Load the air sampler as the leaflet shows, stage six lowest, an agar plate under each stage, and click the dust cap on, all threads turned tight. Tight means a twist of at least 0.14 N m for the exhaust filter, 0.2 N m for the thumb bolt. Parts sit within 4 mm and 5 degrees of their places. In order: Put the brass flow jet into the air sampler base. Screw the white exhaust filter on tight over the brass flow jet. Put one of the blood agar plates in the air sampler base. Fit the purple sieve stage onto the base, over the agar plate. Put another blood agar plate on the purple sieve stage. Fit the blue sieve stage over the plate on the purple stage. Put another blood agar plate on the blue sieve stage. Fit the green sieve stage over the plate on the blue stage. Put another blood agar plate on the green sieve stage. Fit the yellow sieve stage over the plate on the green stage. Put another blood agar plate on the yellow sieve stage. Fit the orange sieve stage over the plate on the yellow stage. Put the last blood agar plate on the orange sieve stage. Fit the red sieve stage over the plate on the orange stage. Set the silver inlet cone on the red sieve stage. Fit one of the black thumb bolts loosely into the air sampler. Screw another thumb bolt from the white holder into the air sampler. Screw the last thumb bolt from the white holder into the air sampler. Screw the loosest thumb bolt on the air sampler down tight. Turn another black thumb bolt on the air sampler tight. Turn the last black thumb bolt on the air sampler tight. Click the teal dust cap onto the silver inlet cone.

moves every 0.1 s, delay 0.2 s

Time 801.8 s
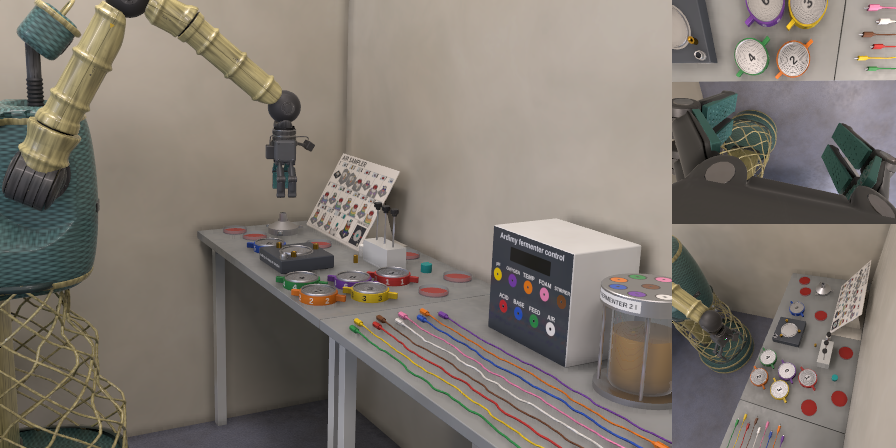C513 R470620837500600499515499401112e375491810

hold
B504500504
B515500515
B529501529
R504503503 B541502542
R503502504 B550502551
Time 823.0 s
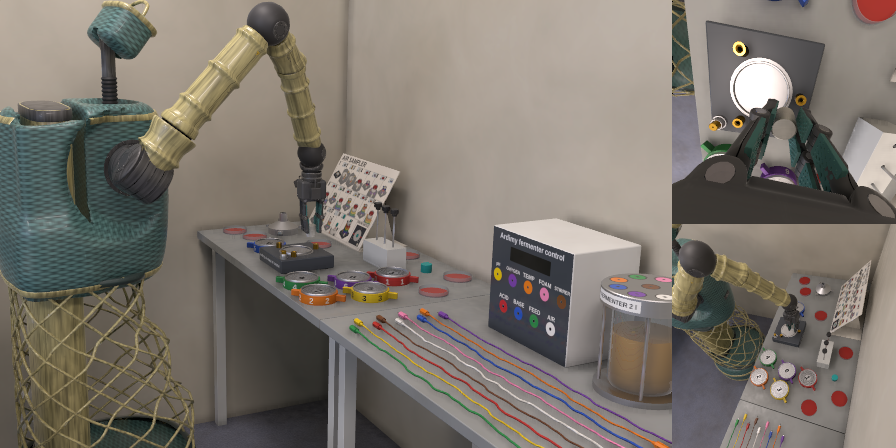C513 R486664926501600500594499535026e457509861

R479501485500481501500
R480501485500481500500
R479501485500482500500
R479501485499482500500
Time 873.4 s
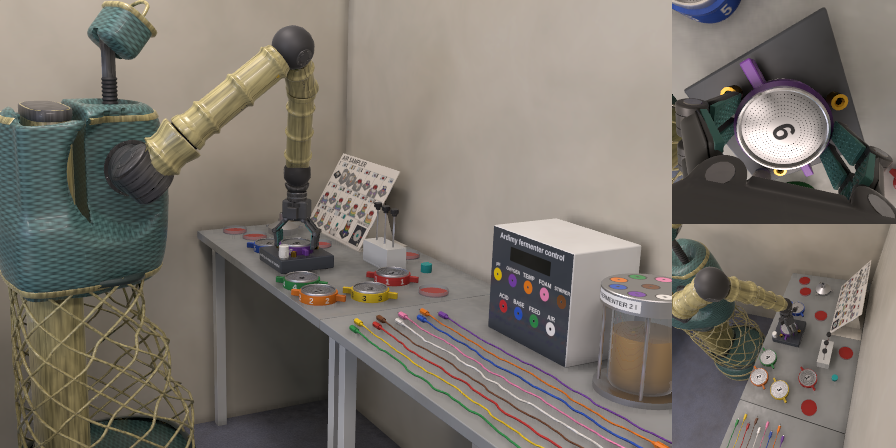C513 R475680926500600499595499470106e474524856

hold
R499495500
R499487500
R497478504500500500487
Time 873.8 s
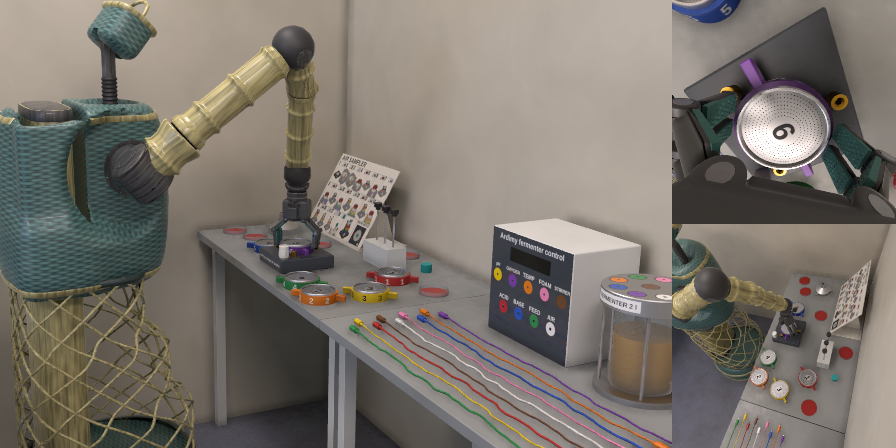C513 R476680926500600499595500470112e474524856

R493471512500499500500
R486476524500498500500e493493504
R479492536500497500500e494502525
R476504544499497500500e493507540
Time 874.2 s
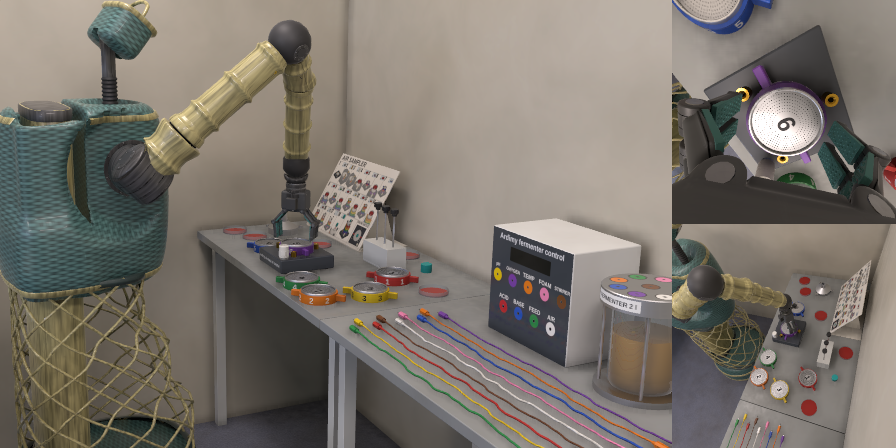C513 R474671929500600499596499471099e471520853

R474507546499496500500e492510543
R473506546500496500500e492511541
R473506545501496500500
R473507545501496500500
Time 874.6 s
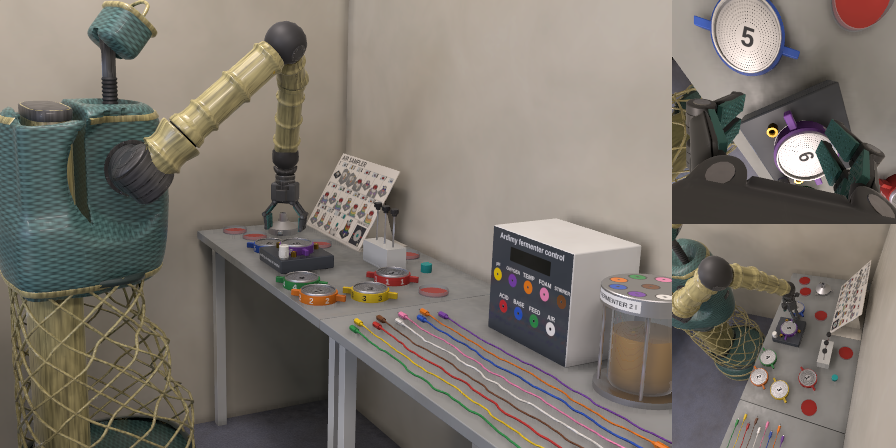C513 R464670947501600498597499475099e468522867

R474506545501497500500e490514537
R474506545501497501500
R474506545501496501500
R474507545500496500500
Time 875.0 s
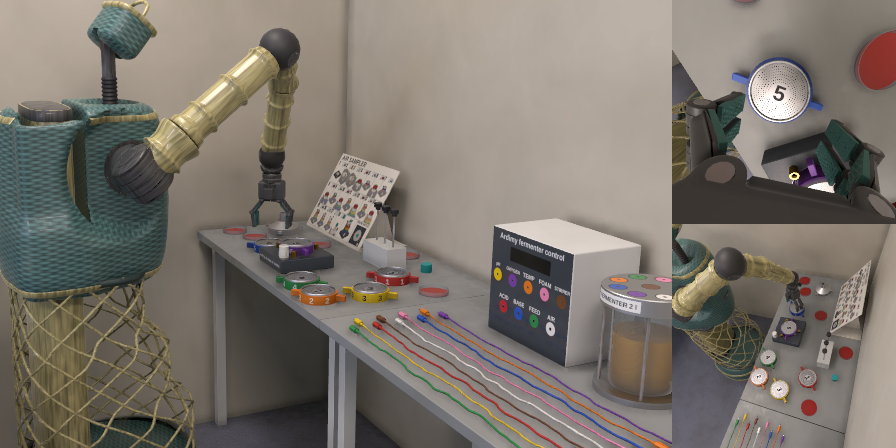C513 R452673967501600498598499481099e463527885

R474506546500496500500e486518536
R473506546501496500500e487520533
R475506545501497500500e485520532
R474506545501497500500e483521532
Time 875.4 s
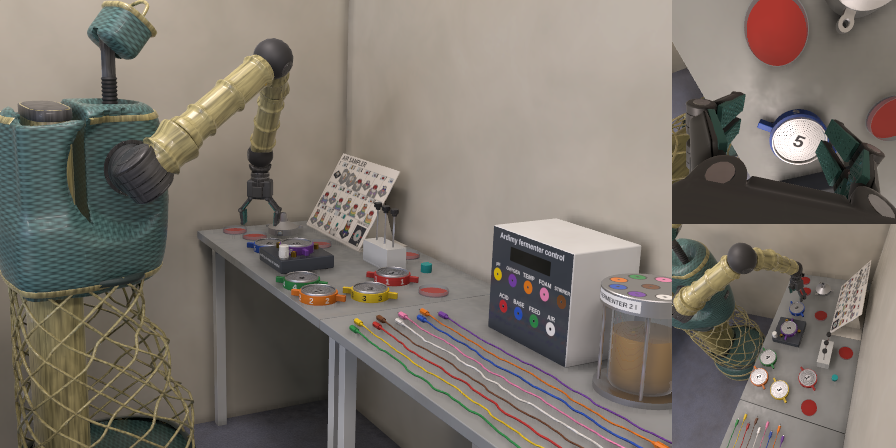C513 R440676987500600498599500487099e457535901

R474506545501496500500e482522532
R474507545501496500500e489529529
R475506544501496500500e502541524
R478505540501497500500e509547519
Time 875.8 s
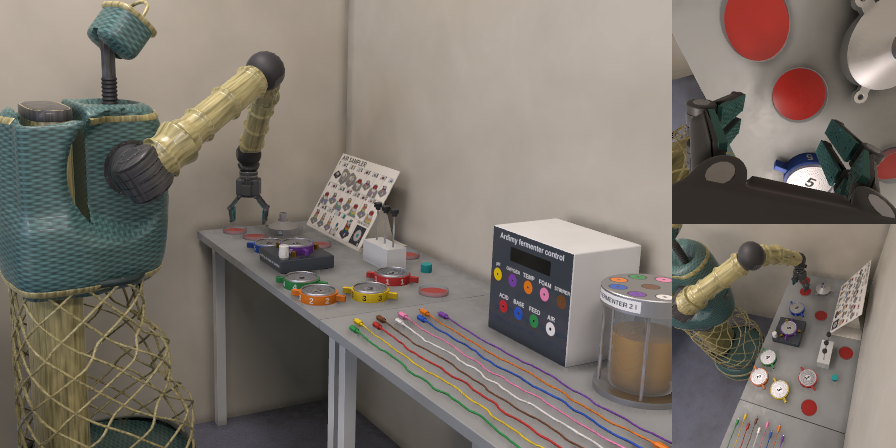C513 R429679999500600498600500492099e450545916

R482505532501498500500e507541515
R487503523501498500500e501528512
R491502515e499517508
R495501508e500511505
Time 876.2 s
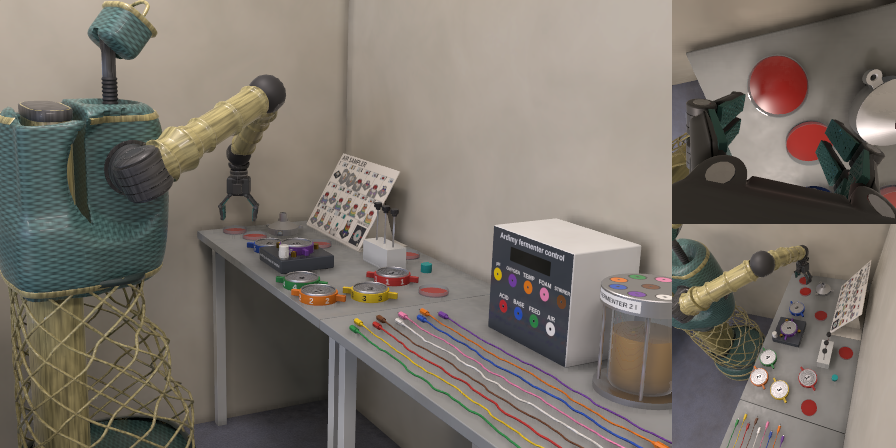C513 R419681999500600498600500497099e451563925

Re501504501
hold
R500499500
hold
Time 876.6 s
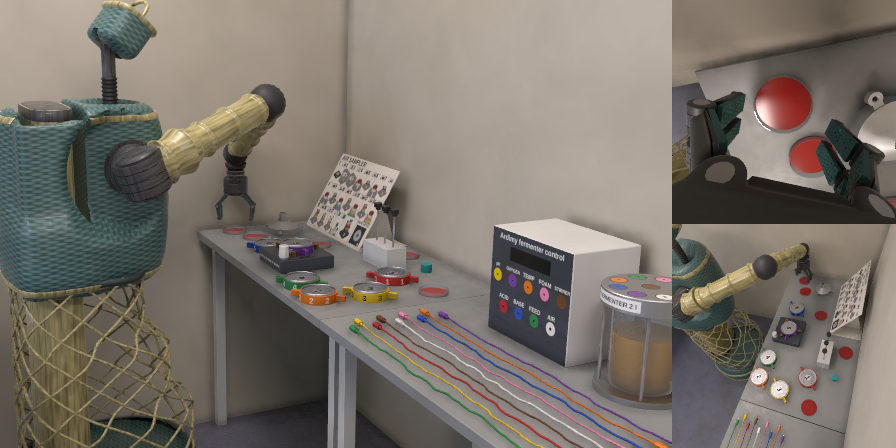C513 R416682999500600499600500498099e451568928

R500500500
hold
hold
R498507504
R497515507e501519506
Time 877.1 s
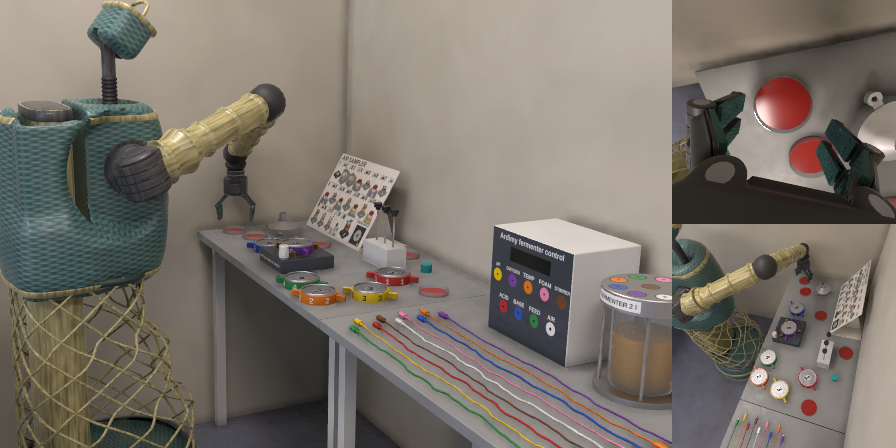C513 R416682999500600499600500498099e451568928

R497519506e507529505
R500518503e506523503
R500515501e501513503
R499511500e499507503
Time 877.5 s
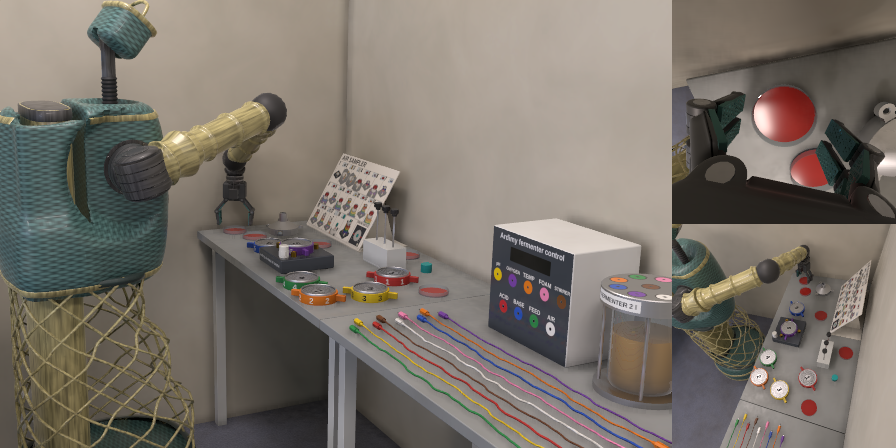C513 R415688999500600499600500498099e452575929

R500506500e499503502
Re500500500
hold
hold
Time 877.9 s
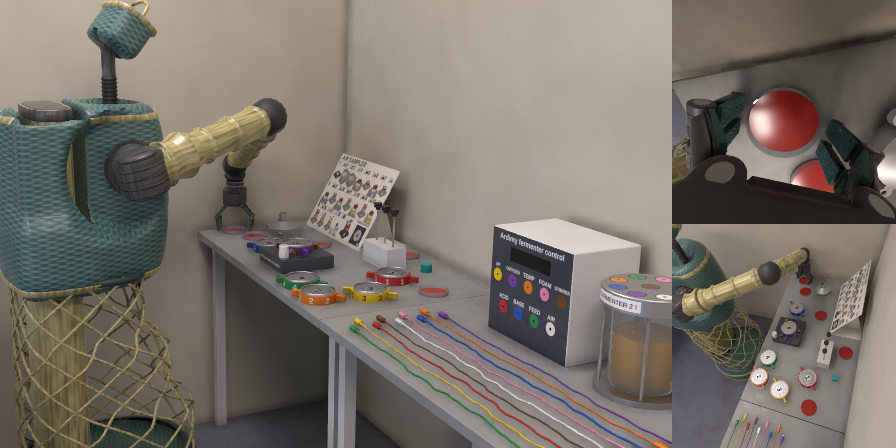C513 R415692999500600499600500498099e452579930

hold
hold
R500500500500500500485
hold
hold
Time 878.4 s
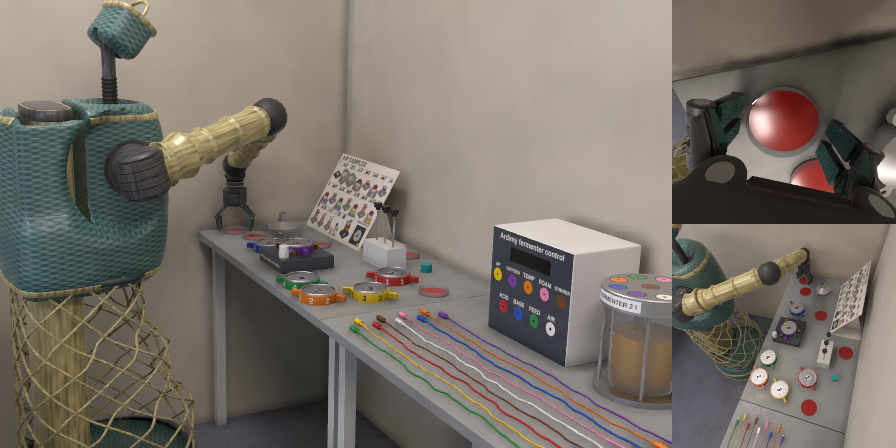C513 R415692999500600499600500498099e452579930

hold
hold
R500500500500500500496
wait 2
R500490500
R501480497
R508475486e512481485
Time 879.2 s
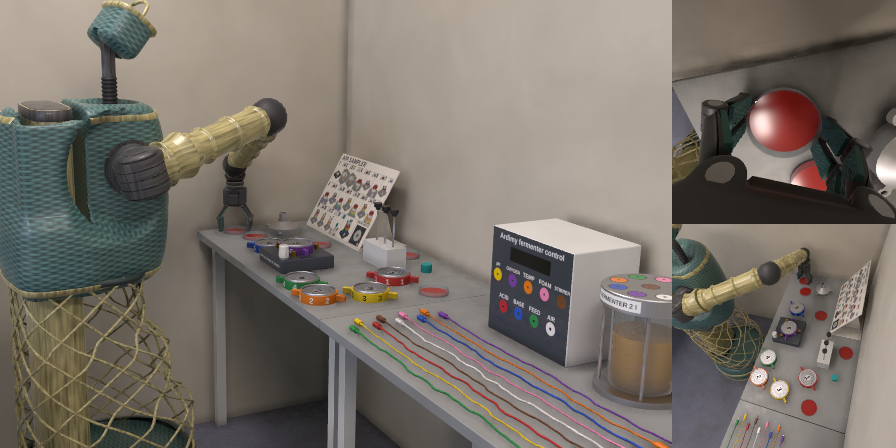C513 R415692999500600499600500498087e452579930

R516476472e522477475
R524481462e528475467
R527487456e529477464
R528491453e529480462
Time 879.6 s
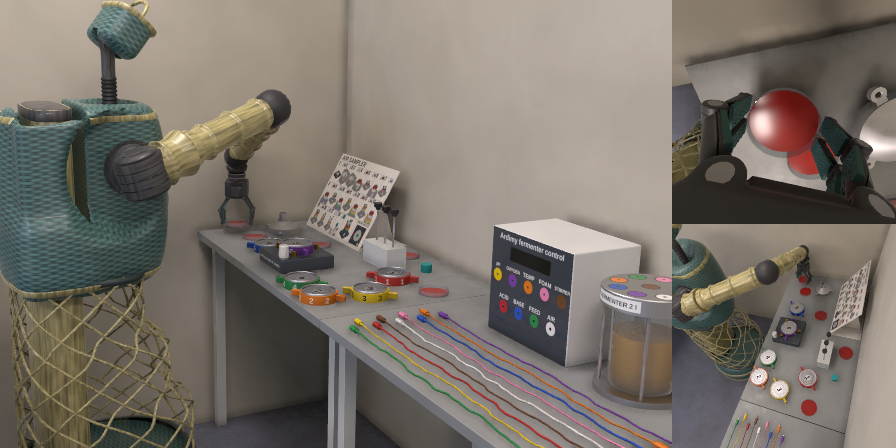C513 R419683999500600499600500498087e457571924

R529491453e528481461
R529491453e526482460
R529492452e524483458
R528492453e523485457
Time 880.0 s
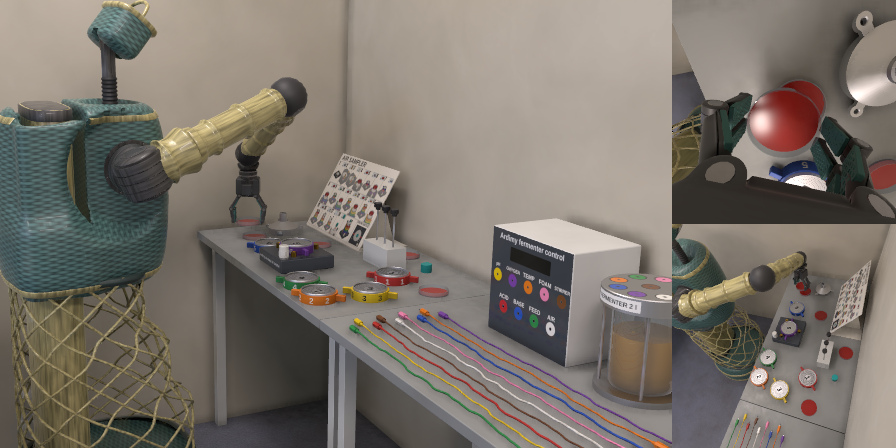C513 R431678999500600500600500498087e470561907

R528491453e521486456
R529491453e520486454
R529492453e518488454
R529491453e516489453
